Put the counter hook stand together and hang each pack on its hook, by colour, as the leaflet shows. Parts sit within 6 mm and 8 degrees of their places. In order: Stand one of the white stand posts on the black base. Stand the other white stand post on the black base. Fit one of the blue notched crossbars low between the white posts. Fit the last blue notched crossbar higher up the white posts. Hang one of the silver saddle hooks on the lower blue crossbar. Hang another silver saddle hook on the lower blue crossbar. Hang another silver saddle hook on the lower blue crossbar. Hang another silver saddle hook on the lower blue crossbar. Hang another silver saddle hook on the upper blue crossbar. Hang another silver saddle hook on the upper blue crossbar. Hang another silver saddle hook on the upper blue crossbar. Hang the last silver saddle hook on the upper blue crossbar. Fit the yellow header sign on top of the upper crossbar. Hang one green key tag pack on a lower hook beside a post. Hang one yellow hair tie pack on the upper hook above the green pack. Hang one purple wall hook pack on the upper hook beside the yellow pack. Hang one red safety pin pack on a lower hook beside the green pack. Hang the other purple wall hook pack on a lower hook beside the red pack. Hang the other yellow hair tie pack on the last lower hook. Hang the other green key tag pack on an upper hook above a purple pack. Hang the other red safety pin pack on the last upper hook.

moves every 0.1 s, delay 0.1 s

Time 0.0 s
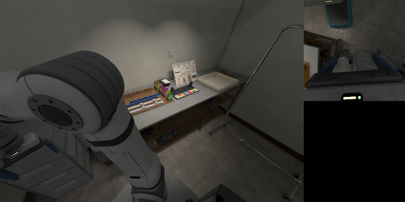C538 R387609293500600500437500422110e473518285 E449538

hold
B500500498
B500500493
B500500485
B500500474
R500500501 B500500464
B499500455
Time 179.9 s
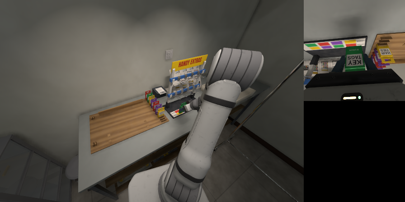C541 R564646400474580554411502455057e549526316 E486541

R553501523
R553501524499500500500
R551500525499500499500
R550500528499499500500
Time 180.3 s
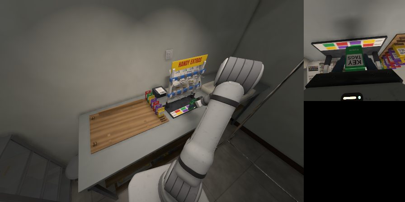C541 R586647410473581552411500454057e561534324 E486541

R548500530499499500500
R544501534
R536501537
R520502538500500500500
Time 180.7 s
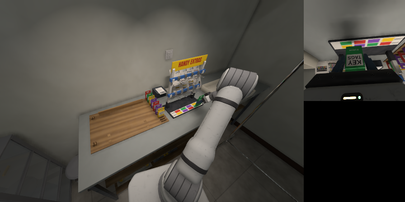C541 R605647423472582550412499452057e572546332 E486541

R504503536
R494503529
R492502519
R495500509
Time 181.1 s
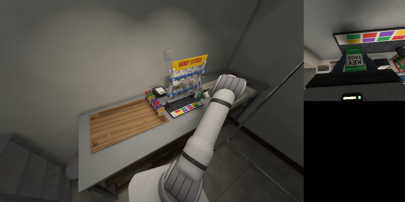C541 R607649437472582550412499452057e576556340 E486541

hold
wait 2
R500500500
R499500502
R497500503
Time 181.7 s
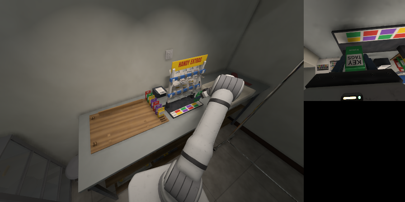C541 R606649438472582550412499452057e575557342 E486541

R496500504
R497499505
R497499505
R497500505
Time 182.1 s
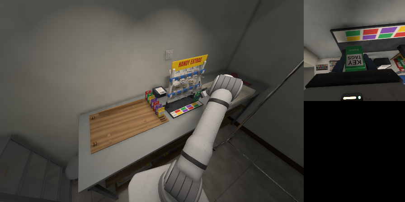C541 R605649440472582550412499452057e574558342 E486541

R497501505
R498501505
R498501505
R497501505
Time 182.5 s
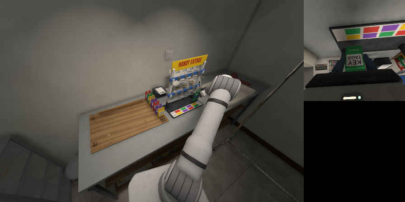C541 R604649442472582550412499452057e574559344 E486541

R497501505
R497501505
R498500505
R498500505
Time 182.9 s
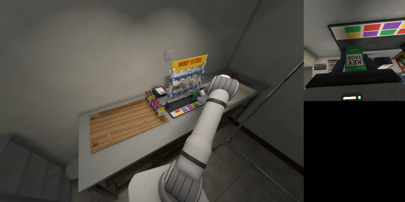C541 R602650444472582550412499452057e573560345 E486541

R498500505
R497500505
R497499505
R497501505
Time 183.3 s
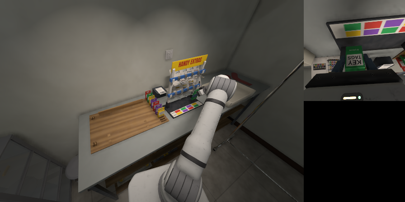C541 R602650446472582550412499452057e573561346 E486541

R498503504
R499503502
hold
R500500500
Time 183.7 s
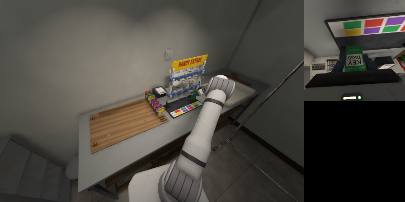C541 R600651448472582550412499452057e573562347 E486541

hold
R500500500500500500510
R500500500500500500504
hold
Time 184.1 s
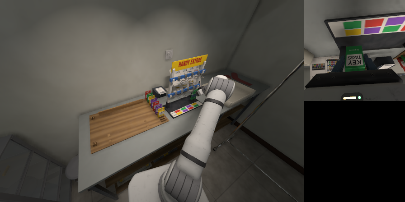C541 R600651448472582550412499452057e573562347 E486541

R502495496
R504487492
R506481489
R507481487500500499500
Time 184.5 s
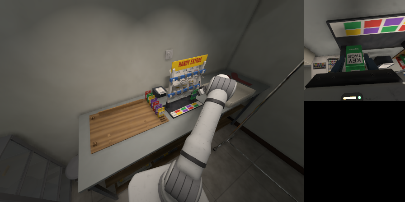C541 R602648446472582550412499452061e573561346 E486541

R510486482500500496500
R513491475500501492517
R506495465500501491500
R495496456501502492500
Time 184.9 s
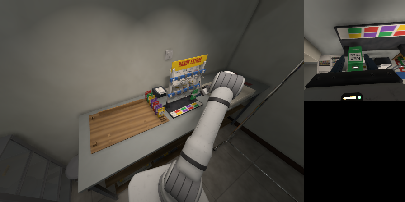C541 R606643437479584551412506453062e572553340 E486541

R480496454502502497500
R467496457502502501500
R457497463501502505500
R451498468501501506500
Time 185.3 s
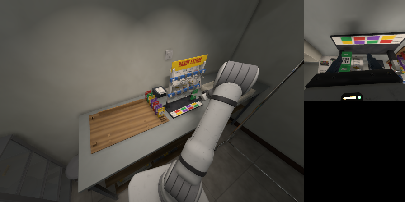C541 R596641419483583554411510456078e565538328 E486541

R449498471501501507500
R447499474500501507500
R446500477500501507500
R445501478500500507500
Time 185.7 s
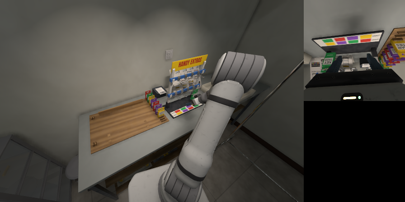C541 R575640407477580555409502458078e555529319 E486541

R445502480500500506500
R445503481500499504500
R444504482499499503500
R444506483
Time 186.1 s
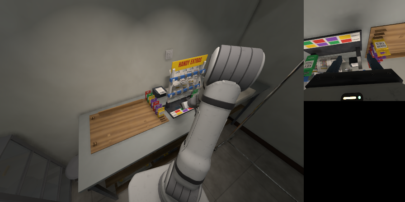C541 R552642398472578555409496458078e546524313 E486541

R445510485498498500500
R446514488498498498500
R453519494498498496500
R461523500498498496500
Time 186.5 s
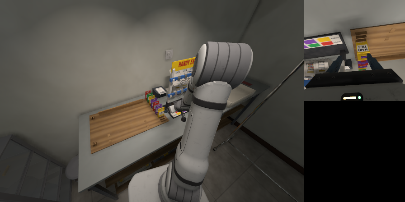C541 R530646392472580553410497457078e536521311 E486541

R475522505498498497500
R488517507
R496510506500500500500
hold
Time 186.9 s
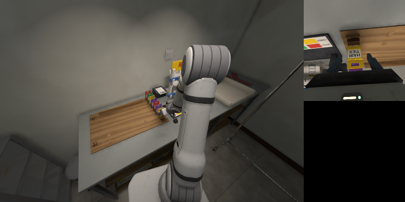C541 R521654394474583550411499455078e531524319 E486541

hold
hold
hold
R498505503
R497510506500500500490
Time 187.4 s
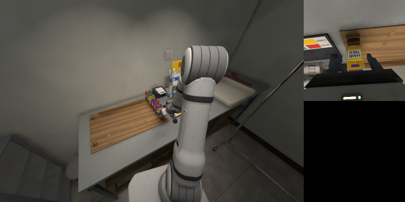C541 R520655394474582550410499455078e531525320 E486541

R495515510
R494517511
R495515509
R497511506
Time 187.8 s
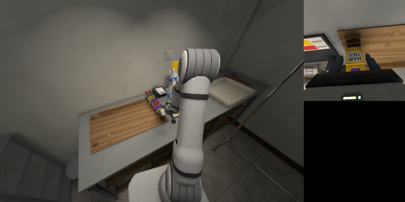C541 R518661398474582550411499455068e531529327 E486541

R499505503
hold
hold
R500500500499500500486
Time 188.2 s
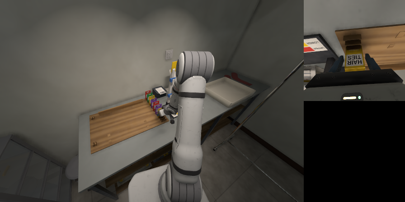C541 R518664399474582550411499455068e531531330 E486541

hold
hold
hold
R500498500
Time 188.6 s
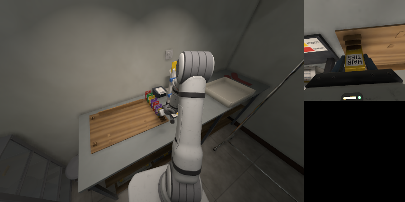C541 R518664399474583550411499455057e531531330 E486541

R500491500
R501483499
R504477497501500500500
R509474496502500500500
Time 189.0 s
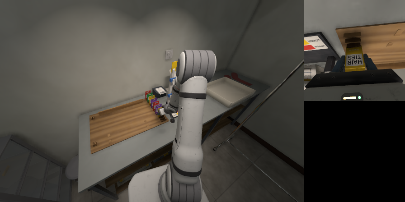C541 R518660399474583550411499455057e530529327 E486541

R522469495503500501500
R535466494503500502500
R545468496
R550472500501499501500
